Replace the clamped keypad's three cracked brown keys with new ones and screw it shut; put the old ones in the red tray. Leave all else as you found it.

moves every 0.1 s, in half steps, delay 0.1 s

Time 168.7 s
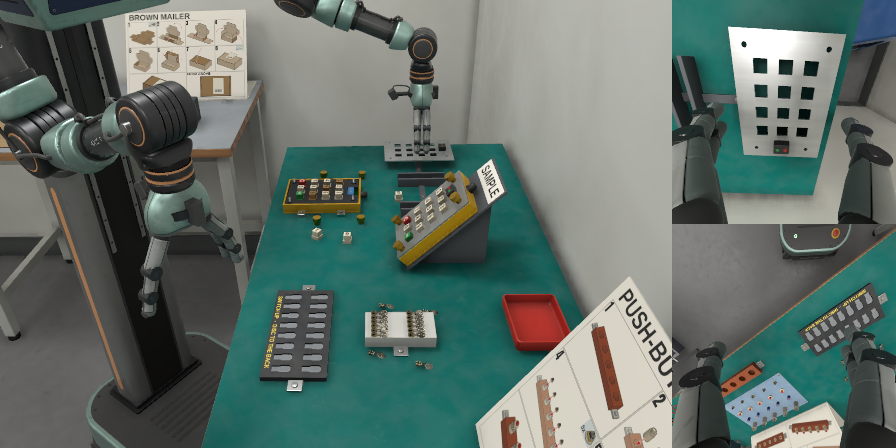C532 R442616409500600500561500580126t500425646i512574647m488574647e382583456 L545651598500600500505500600126t500574645i512427646m488427646e472559602

L460496468t500487500i500513500m500513500
L439496454t500488500i500512500m500512500
L423496441t500491500i500511500m500511500
L413496433t500494500i500512500m500512500
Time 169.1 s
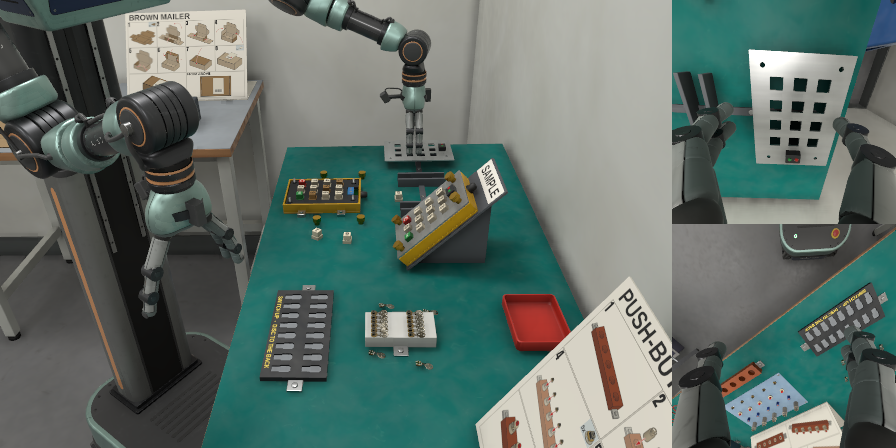C532 R442616409500600500561500580126t500425646i512574647m488574647e382583456 L538650591500600500505500600107t500563645i512439647m488439647e466558607

L411496430t500494500i500512500m500512500
L413498429t500494500i500512500m500512500
L415498429t500493500i500512500m500512500
L415498429t500493500i500512500m500512500
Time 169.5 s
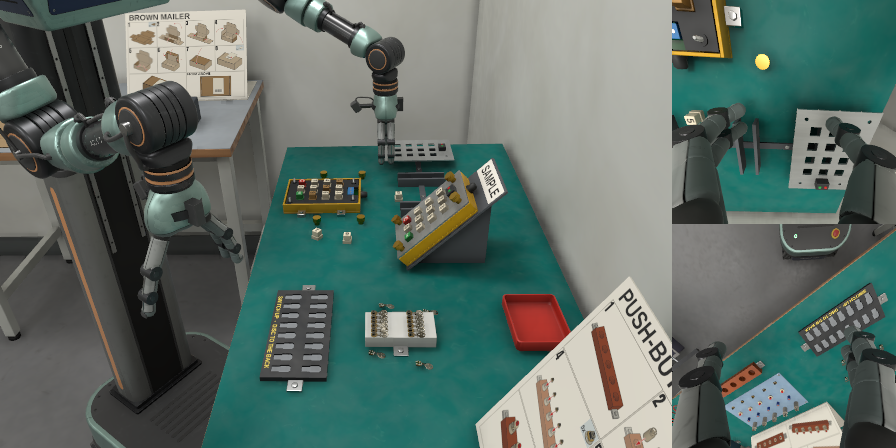C532 R442616409500600500561500579126t500425646i512574647m488574647e382583456 L519650576501600501505499600087t500555646i512452647m488451647e457558614

L411498430t500492500i500512500m500512500
L416496435t500491500i500512500m500512500
L425496439t500491500i500512500m500512500
L443498453t500491500i500512500m500512500
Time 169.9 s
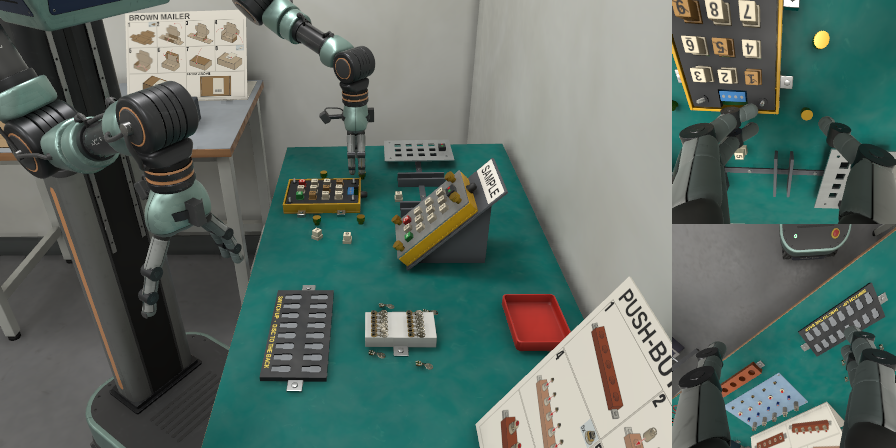C532 R442616409500600500561500580126t500425646i512574647m488574647e382583456 L501650561501600500505500600064t500547646i512465647m488465647e445565612

L461498470t500489500i500512500m500512500
L480498484t500488500i500511500m500511500
Lt500488500i500505500m500505500
Lt500488500i500505500m500505500
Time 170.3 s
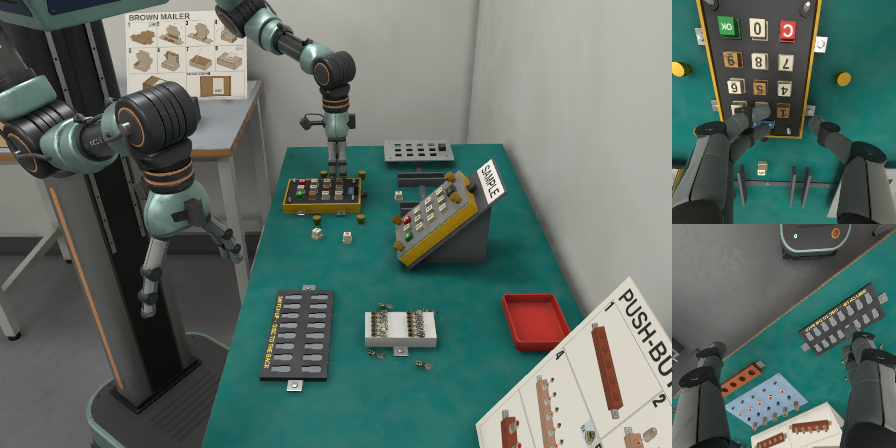C532 R442616409500600500561500580126t500425646i512574647m488574647e382583456 L492650554500600500505500600039t500535646i512479647m488479647e437570608

L498498500t500487500
Lt500498499i500504499m500504499
Lt500494498i500507498m500507498
Lt500498499i500501499m500501499
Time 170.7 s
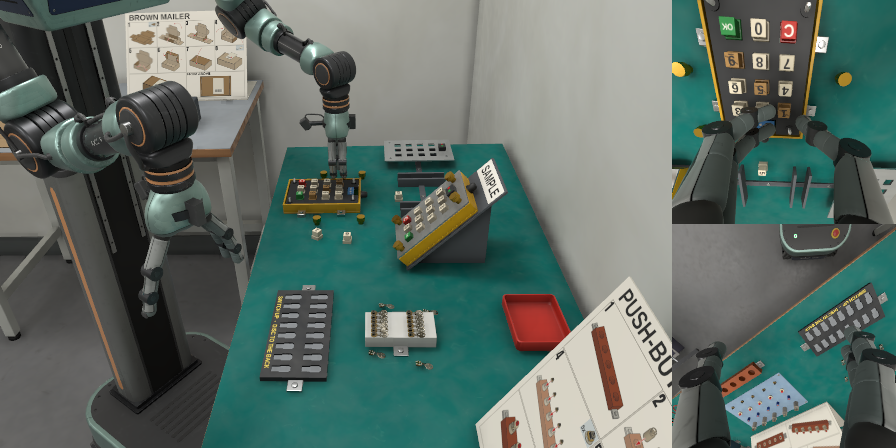C532 R442616409500600500561500580126t500425646i512574647m488574647e382583456 L492650554500600500505500600021t500521646i512483647m488483647e437570607

Lt500491498i500504499m500504499
Lt500488497i500506498m500506498
Lt500500501i500497501m500497501
Lt500503502
